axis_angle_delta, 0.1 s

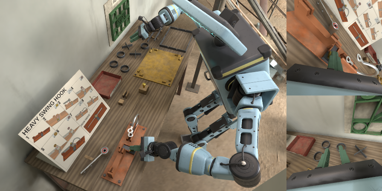R 513 -440 168, 81 -7 -58, -8 -100 0, 30. L 589 304 47, 72 -41 -56, -12 -87 47, 0. Base. Camera 604 755 1001, -9 -63 -77, -99 14 1

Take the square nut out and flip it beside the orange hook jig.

right position: 0.0 0.0 0.0
left position: 0.0 0.0 0.6; rotation: 0.11 0.98 -0.16 0.2
base: 0.0 0.0 0.0
